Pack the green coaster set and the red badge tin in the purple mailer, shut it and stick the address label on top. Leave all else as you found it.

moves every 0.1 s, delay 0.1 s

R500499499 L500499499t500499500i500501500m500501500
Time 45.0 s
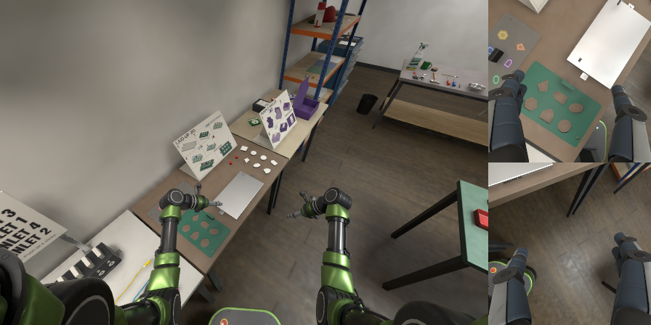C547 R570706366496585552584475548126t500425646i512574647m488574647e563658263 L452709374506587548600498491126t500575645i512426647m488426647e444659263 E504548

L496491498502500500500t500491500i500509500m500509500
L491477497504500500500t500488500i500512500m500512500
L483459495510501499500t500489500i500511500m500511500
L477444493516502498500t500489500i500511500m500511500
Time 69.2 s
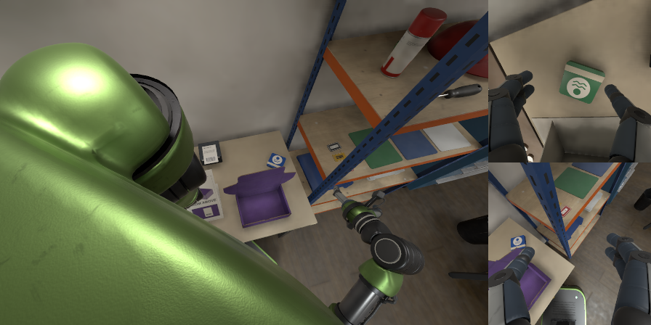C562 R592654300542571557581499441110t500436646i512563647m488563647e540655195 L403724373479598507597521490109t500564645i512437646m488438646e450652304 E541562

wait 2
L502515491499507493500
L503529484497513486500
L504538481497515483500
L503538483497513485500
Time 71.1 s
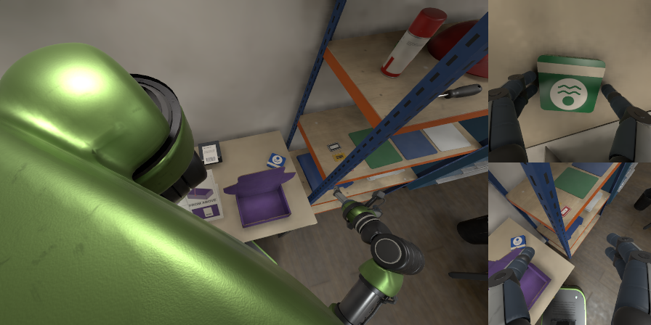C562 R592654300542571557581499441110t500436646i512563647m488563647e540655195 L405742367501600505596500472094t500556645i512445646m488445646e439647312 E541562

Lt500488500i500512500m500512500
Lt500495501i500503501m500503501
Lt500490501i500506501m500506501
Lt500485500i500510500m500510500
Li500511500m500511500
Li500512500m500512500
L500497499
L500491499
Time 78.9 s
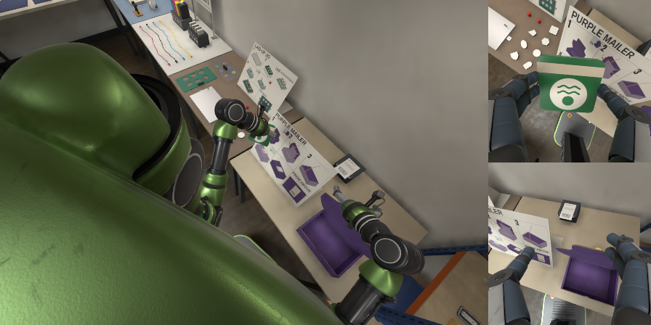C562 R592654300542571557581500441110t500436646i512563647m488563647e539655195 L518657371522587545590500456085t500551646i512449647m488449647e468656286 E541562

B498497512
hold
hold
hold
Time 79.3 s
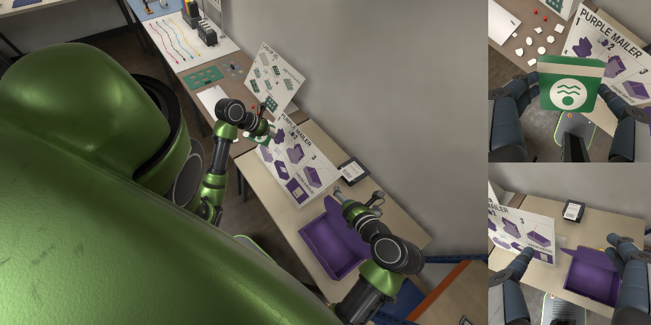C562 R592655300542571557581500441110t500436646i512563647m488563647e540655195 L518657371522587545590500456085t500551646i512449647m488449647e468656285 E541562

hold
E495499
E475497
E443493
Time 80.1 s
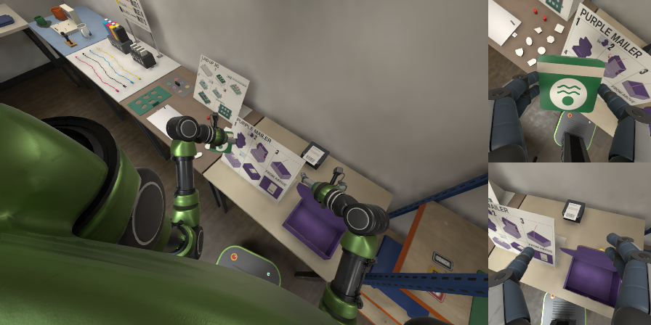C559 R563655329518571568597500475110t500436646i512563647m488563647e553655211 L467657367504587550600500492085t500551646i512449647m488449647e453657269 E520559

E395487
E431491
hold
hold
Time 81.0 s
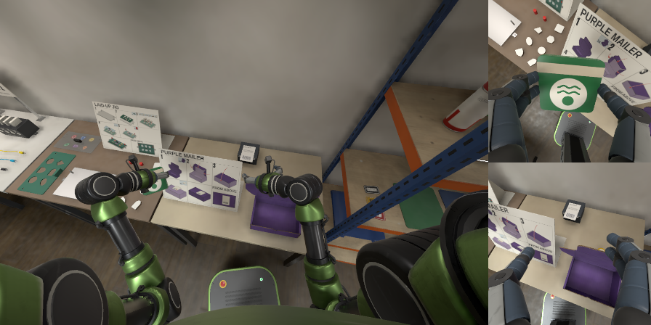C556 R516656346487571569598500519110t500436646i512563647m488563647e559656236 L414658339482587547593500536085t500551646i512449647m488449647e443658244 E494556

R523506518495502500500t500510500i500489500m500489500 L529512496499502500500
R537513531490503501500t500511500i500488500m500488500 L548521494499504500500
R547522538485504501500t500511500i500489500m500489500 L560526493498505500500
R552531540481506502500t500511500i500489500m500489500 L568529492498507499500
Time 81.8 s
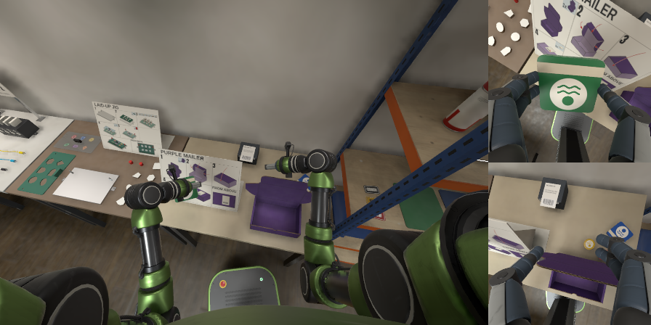C556 R539671363490588546599507509078t500452646i512547647m488547647e554658258 L444672336487589544596501527085t500551646i512449647m488449647e447657229 E494556

R544560513472508502500i500499500m500499500 L572532491496512498500
R543562507472507501500t500506500i500495500m500495500 L572532492496513498500
R543564502473506501500t500502500i500498500m500498500 L572532492495513498500
R542565497475506501500t500506499i500495499m500495499 L572532493495513498500
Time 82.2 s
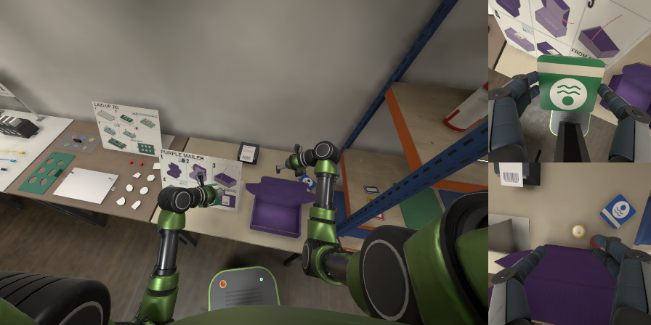C556 R552691367490598518599510499068t500457646i512542647m488542647e558656272 L466682334493591542599501514085t500551646i512449647m488449647e443657226 E494556

R542565493478506501500t500498500i500501500m500501500 L572532493495513498500
R540563490481505501500i500502500m500502500 L572532493495512498500
R538559487485504500500t500497500 L571532493496512498500
R532552487489503500500 L572532493496512498500
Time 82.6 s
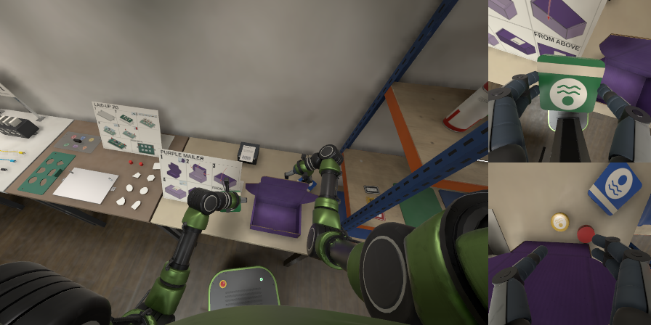C556 R565711365489599495599510490068t500457646i512542647m488542647e563653282 L488692332499593537600500501085t500551646i512449647m488449647e441657231 E494556

R525543488492502500500 L571533494496511498500
R516528492 L571533494496510498500
L571533495496509498500
L569532496497508498500
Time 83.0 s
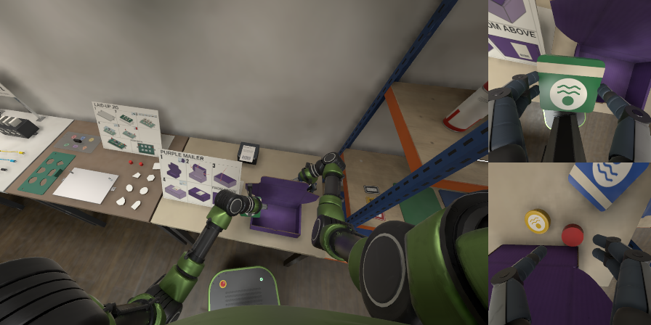C556 R573724361488598486599510487069t500456645i512543647m488543647e567650287 L510703330504594533599499490085t500551646i512449647m488449647e443658240 E494556

L565531497497507498500
L556528499498505498500
L545524502498504499500
L529516502
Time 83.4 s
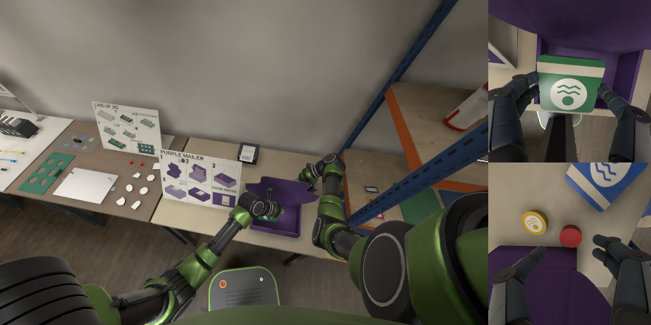C556 R573725361489598486599510487069t500456645i512543647m488543647e567650288 L530713329508595530599497483085t500551646i512449647m488449647e451657249 E494556

L515508502
hold
hold
hold
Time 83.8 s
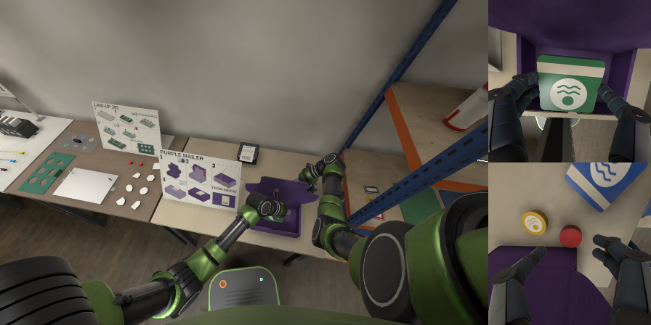C556 R573725361489598486599510487069t500456645i512543647m488543647e567650288 L536716330508595529598497482085t500551646i512449647m488449647e455656253 E494556

hold
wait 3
R499498498 L498499500
hold
hold
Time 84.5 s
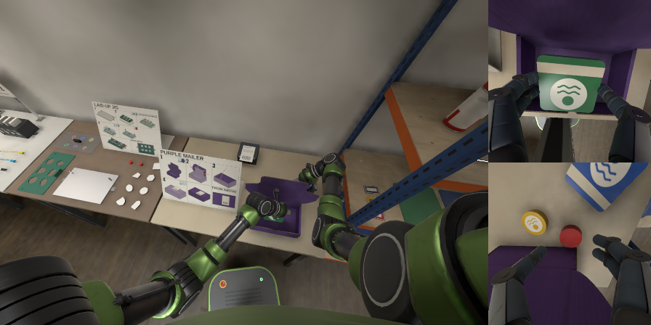C556 R573725361489598486599510487069t500456645i512543647m488543647e567650288 L536716330508595529598497482085t500551646i512449647m488449647e455656254 E494556

hold
R499499499
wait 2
R497510493502501499500 L500514497494500502500
R495521488503501497500 L499529496488501504500
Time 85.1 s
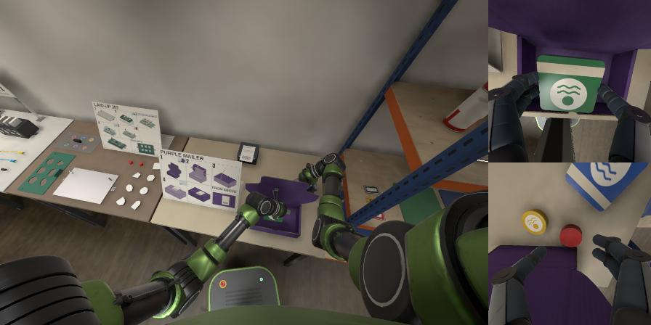C556 R573725361489598487599509487069t500456645i512543647m488543647e567650287 L536717331508596528598497482085t500551646i512449647m488449647e456656254 E494556

R493531483504501497500 L499541495484501505500
R493534484504501497500 L499545495485501505500
R494533487503501497500 L499543496487500504500
R496530490 L499540497490500503500
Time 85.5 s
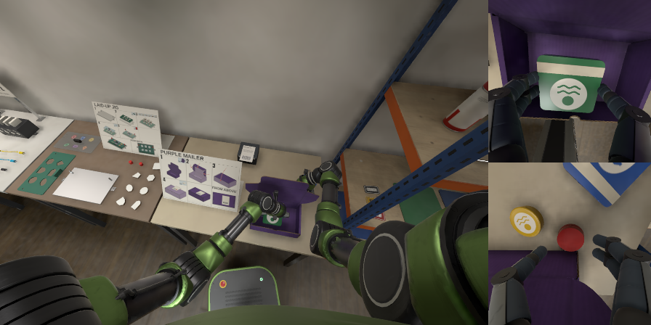C556 R571735357492599491599507486069t500456645i512543647m488543647e565653282 L535730329503599512598499481085t500551646i512449647m488449647e462654262 E494556

R497525493502501498500 L499534497493500502500
R498520495 L499529497
R498514496 L499522498498500501500
R499510497 L499515498
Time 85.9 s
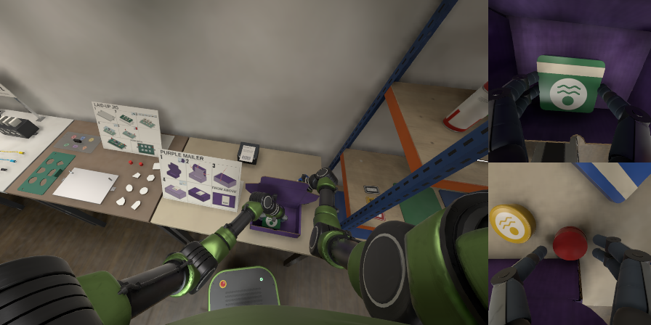C556 R571742355493599492599506486069t500456645i512543647m488543647e564653282 L535740328501600506598500481085t500551646i512449647m488449647e465652266 E494556

L499508499
R499502499
hold
hold
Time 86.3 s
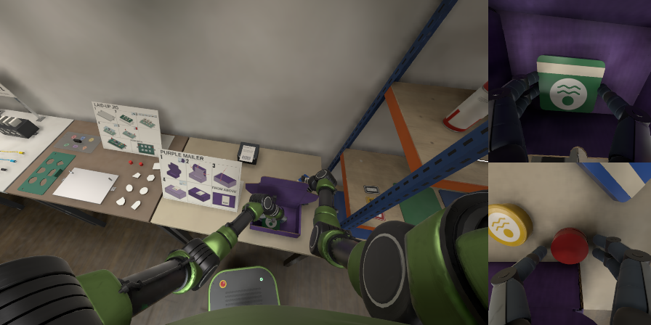C556 R571743355493599492599505485069t500456645i512543646m488543647e565652283 L535743328501600506598500481085t500551646i512449647m488449647e467651268 E494556

hold
Rt500508500i500491500m500492500 Lt500493500i500506500m500506500
Rt500512500i500488500m500488500 Lt500501500i500500501m500500501
Rt500512500i500488500m500488500 Lt500501500i500498500m500498500
Rt500511500i500488500m500488500 Lt500502500i500497500m500497500
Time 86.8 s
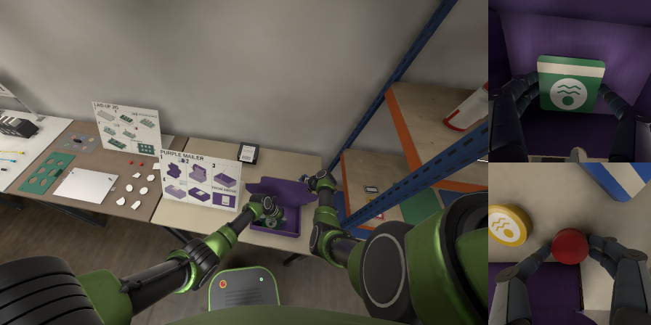C556 R571744355493599492599505485053t500465646i512535646m488535647e565652283 L535743328501600506598500481088t500552645i512448647m488448647e467651268 E494556

Rt500502500i500498500m500499500 Lt500503500i500496500m500496500
Rt500507498i500495499m500497499 Lt500506500i500495500m500495500
Rt500512496i500491498m500493498 Li500497500m500497500
Rt500513497m500492498
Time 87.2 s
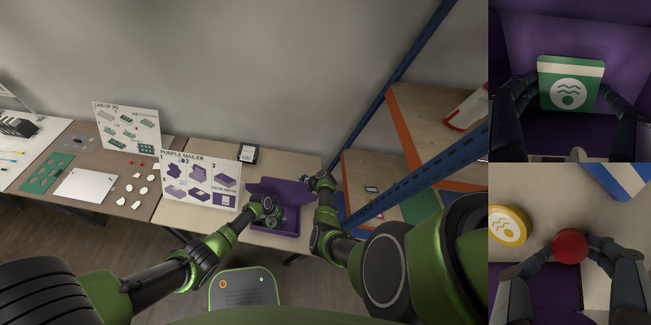C556 R571744355493599492599505485049t500467645i512534647m488532647e565652283 L535743328501600506598500481096t500557646i512443647m488443647e467651268 E494556

Rt500513497i500488498m500489498 L499495498
L500486497501500500500
R500494500 L500474495505501499500
R500488501 L501461491511502498500
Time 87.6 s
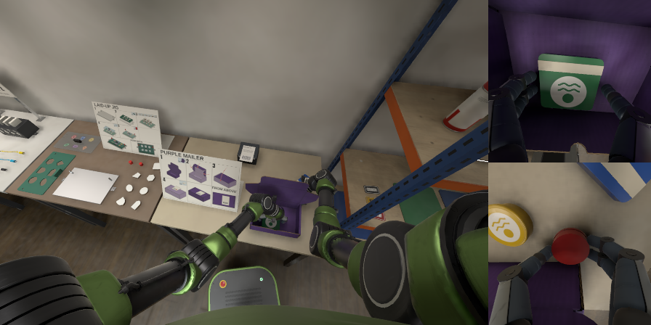C556 R571744355493599492599505485048t500468645i512534647m488532647e565652283 L535741328501600506598500481099t500559645i512443647m488443647e466651268 E494556

R501477506501500501500 L499454489513504499500
R502466513504501501500 L494451489513507502500
R502453522507502501500 L486449493513514508500
R503442529510503501500 L475446500515522515500
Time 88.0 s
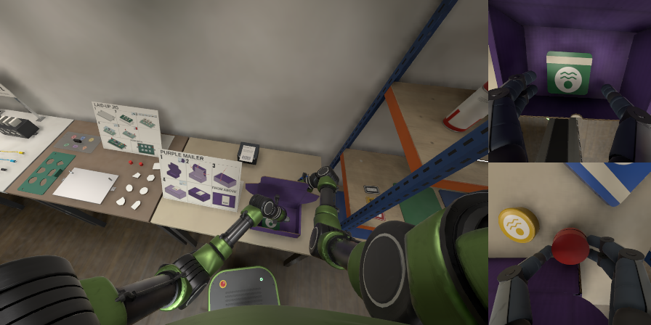C556 R571737357493600494599506485048t500468645i512533647m488532647e564653282 L535727326502598518597503476099t500559645i512443647m488443647e460655258 E494556

R501433531513503501500 L466445505517529521500
R498426529515503501500 L459448509520533525500
R493422524516503501500 L454453509521536527500
R488420518516502500500 L450458509522537528500
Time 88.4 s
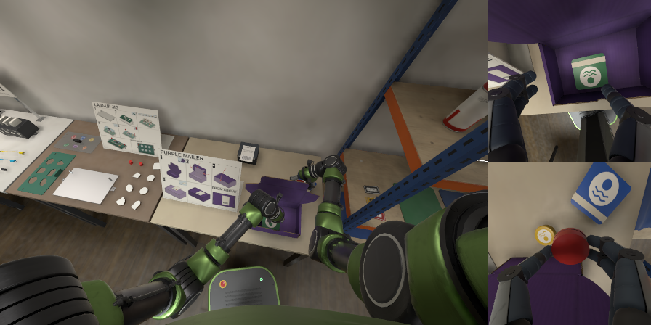C556 R572717367492599508598510483048t500468645i512533647m488532647e564654279 L525711328490592538583528452099t500559645i512443647m488443647e456656253 E494556

R481420510516502500500 L447461509522537529500
R475421503516502500500 L443463510522537529500
R469424494515503500500 L440463511521535529500
R462427486515503500500 L437462512519533527500
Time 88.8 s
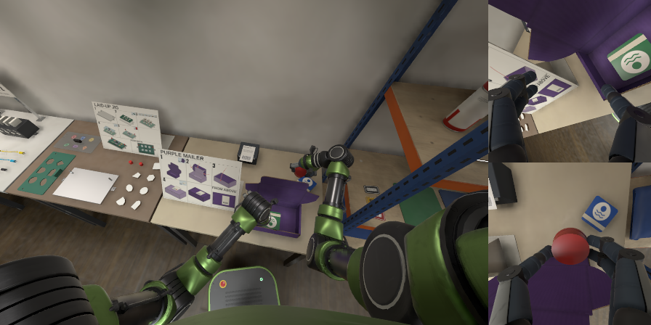C556 R566692371492597525598512482048t500468645i512533647m488532647e561655275 L509699332485576563547562437099t500559645i512443647m488443647e450657247 E494556

R457433477513504501500 L440461511516528523500
R452438470511505502500 L447463510512521517500
R449447462509507504500 L460470507508514512500
R447455455506510507500 L475481505
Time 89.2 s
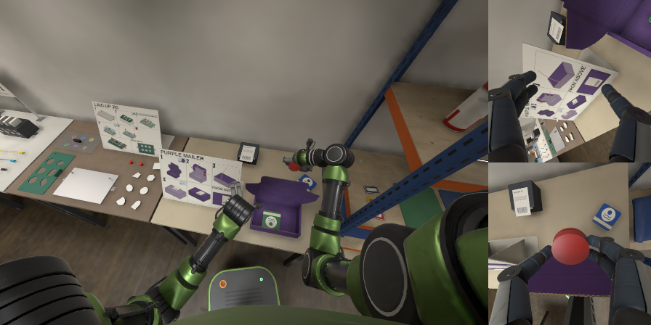C556 R554672366493592538597516480048t500468645i512533647m488532647e557657265 L492687336490561578512579440099t500559645i512443647m488443647e442658239 E494556

R446470449502513509500 L488491502
R447485444497518512500
R453508444492523514500
R463531448486527515500
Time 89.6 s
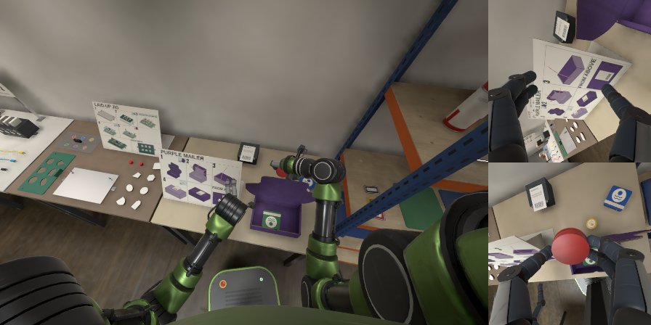C556 R537663351491591541591524466048t500468645i512533647m488532647e554658249 L487683337491559580506581441099t500559645i512443647m488443647e440658236 E494556

R475552456483529513500
R487566465482529511500
R498574472483528508500
R506578477485526505500
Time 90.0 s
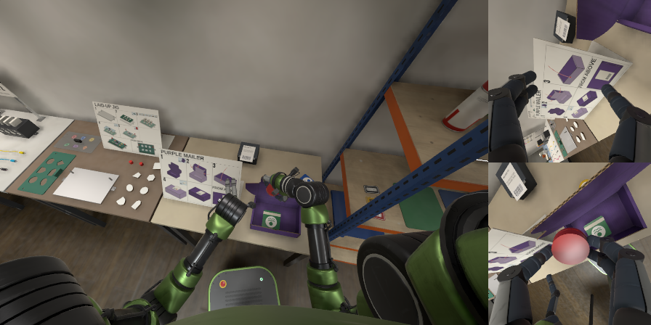C556 R529678337489595527572527436048t500468645i512533647m488532647e556655230 L487683337491559580506581441099t500559645i512443647m488443647e441658237 E494556

R511577480487524502500
R514575482489521501500
R514568485491518500500
R513559488493514499500
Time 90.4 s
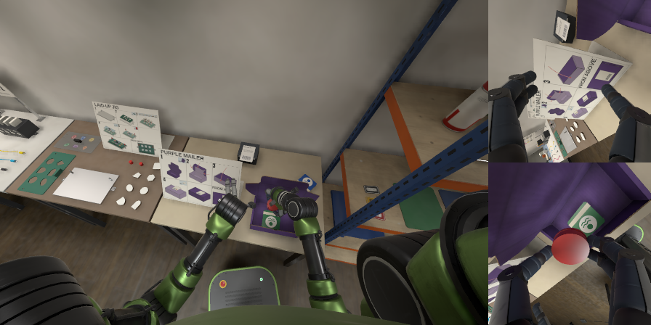C556 R533702331491598516552518417048t500468645i512533647m488532647e558653222 L487683337491559580506581441099t500559645i512443647m488443647e440658237 E494556

R510543492495509499500
R506526496498505499500
R503511498
hold
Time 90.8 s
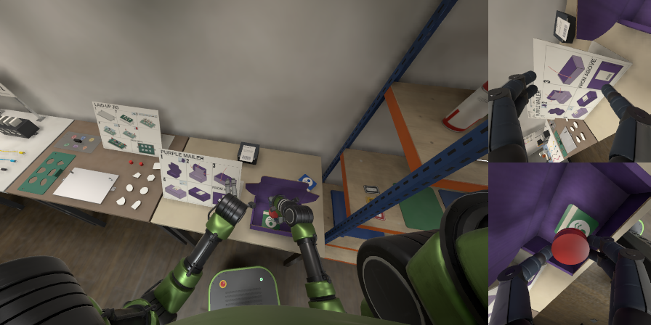C556 R536716329493599512543514411048t500468645i512533647m488532647e558652222 L487683337491559580506581441099t500559645i512443647m488443647e440658237 E494556

hold
hold
R500512501497498501500
R500525504494497502500
R500536506493496502500
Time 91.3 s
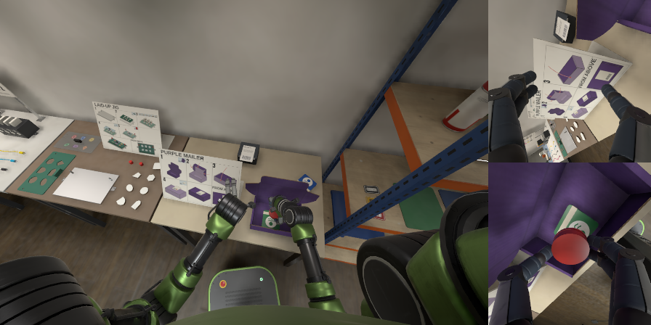C556 R536717329493599511544513411048t500468645i512533647m488532647e558653224 L487683337491559580506581441099t500559645i512443647m488443647e440658237 E494556

R500539506493496502500
R500538504495497502500
R500535503496498502500
R500530501497498501500
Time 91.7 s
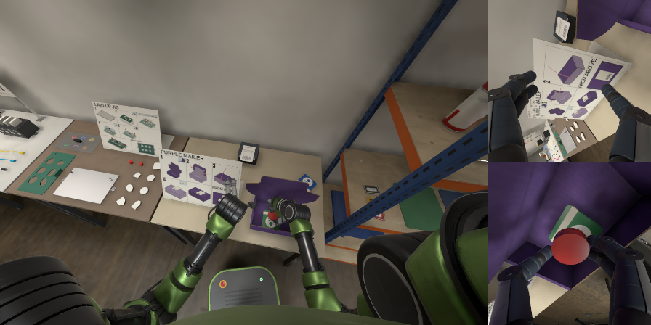C556 R536728330491599504547508412048t500468645i512533647m488532647e556655229 L487683337491559580506581441099t500559645i512443647m488443647e440658236 E494556

R500524500
R500518499
R500513499
hold
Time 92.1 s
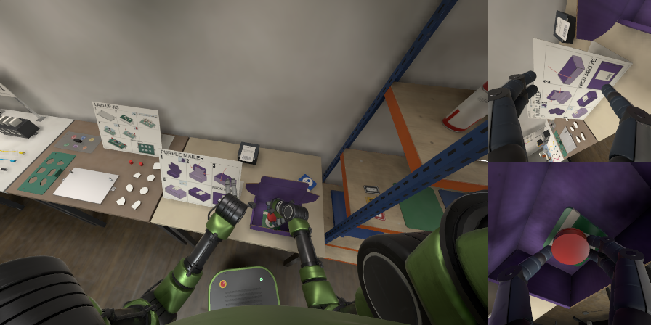C556 R536737331490599501548506413048t500468645i512533647m488532647e555656233 L487683337491559580506581441099t500559645i512443647m488443647e440658237 E494556

hold
hold
hold
Rt500509498i500490498m500492498 Lt500496500i500503500m500503500
Rt500503500i500497500m500497500 Lt500488500i500511500m500511500
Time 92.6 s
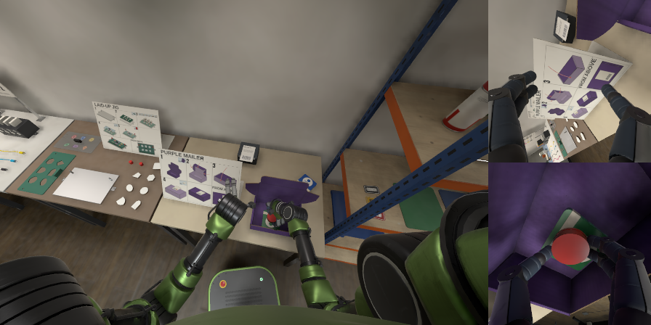C556 R536739331490599501548506413048t500468645i512533647m488532647e555656234 L487683337491559580506581441099t500559645i512443647m488443647e440658237 E494556

Rt500499500i500501500m500501500 Lt500488500i500511500m500511500
Rt500498500i500502500m500502500 Lt500488500i500511500m500511500
Rt500497500i500503500m500503500 Lt500488500i500511500m500511500
Rt500496500i500504500m500504500 Lt500488500i500511500m500511500
